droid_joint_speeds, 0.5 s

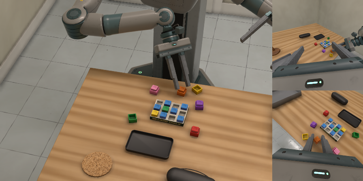R joints 78 0 -85 115 -140 82 68, 514 241 46, 49 49 -72, 71 -71 -1, 33. L joints -4 59 56 125 -79 84 5, 461 479 243, 76 -49 -43, -43 -87 22, 128. Torso joints 557. Camera 1700 604 1204, -65 -30 -69, -41 91 -1

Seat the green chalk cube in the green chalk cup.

[0.10, 0.18, 0.07, -0.34, 0.29, -0.43, -0.54, 0.74, 0.00, 0.01, 0.00, 0.00, 0.00, 0.00, 0.01, 0.00, -0.004]
